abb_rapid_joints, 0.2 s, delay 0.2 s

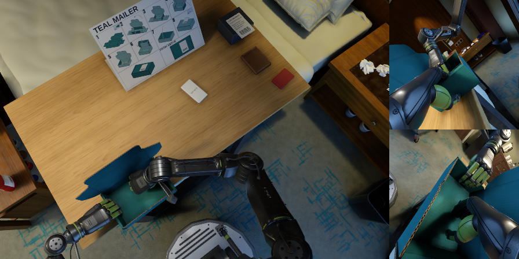R joints 56 21 -63 93 61 -74 -27, 475 -2 23, 16 -18 -97, 11 98 -16, 42, tips 15 19 124, 21 77 125, 4 75 125, -13 75 122, -28 77 109. L joints 38 48 -45 86 119 -66 -83, 450 154 25, 6 -45 -89, 5 89 -44, 9, tips 16 -37 123, 21 -63 125, 4 -59 124, -12 -59 121, -28 -65 110. Torso joints 360. Base. Camera 264 -67 1125, 25 -18 -95, -58 -81 1
T_ROB_R: MoveAbsJ [55.7,20.7,-62.9,93.5,60.6,-74.2,-26.6], vmax, fine, tool0;
T_ROB_R: g_MoveTo 41.5;
T_ROB_R: Set_thumb [14.8,19.1,124.4];
T_ROB_R: Set_index [20.7,76.5,125.1];
T_ROB_R: Set_middle [3.7,74.7,125.1];
T_ROB_R: Set_ring [-12.6,74.9,121.7];
T_ROB_R: Set_little [-27.9,76.8,108.8];
T_ROB_L: MoveAbsJ [37.6,47.6,-45.0,86.3,119.0,-65.8,-83.2], vmax, fine, tool0;
T_ROB_L: g_MoveTo 8.9;
T_ROB_L: Set_thumb [15.9,-36.7,122.7];
T_ROB_L: Set_index [20.8,-62.8,124.9];
T_ROB_L: Set_middle [3.9,-58.5,124.4];
T_ROB_L: Set_ring [-11.9,-59.3,121.4];
T_ROB_L: Set_little [-27.6,-64.9,109.5];
Set_torso [359.5];
Set_base [0.0,0.0,0.0];

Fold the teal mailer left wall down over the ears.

T_ROB_R: MoveAbsJ [57.6,20.3,-62.9,94.1,61.6,-77.7,-25.4], vmax, fine, tool0;
T_ROB_R: g_MoveTo 78.5;
T_ROB_R: Set_thumb [14.8,-1.9,124.4];
T_ROB_R: Set_index [24.7,109.2,122.1];
T_ROB_R: Set_middle [3.7,94.7,125.1];
T_ROB_R: Set_ring [-12.6,95.9,121.7];
T_ROB_R: Set_little [-26.9,93.8,107.8];
T_ROB_L: MoveAbsJ [36.1,47.2,-44.3,85.7,120.2,-65.2,-84.5], vmax, fine, tool0;
T_ROB_L: g_MoveTo 0.0;
T_ROB_L: Set_thumb [18.9,-65.8,109.7];
T_ROB_L: Set_index [19.9,-46.5,119.1];
T_ROB_L: Set_middle [4.6,-51.5,121.3];
T_ROB_L: Set_ring [-11.9,-56.3,120.4];
T_ROB_L: Set_little [-27.5,-63.1,109.3];
Set_base [0.0,0.1,0.0];
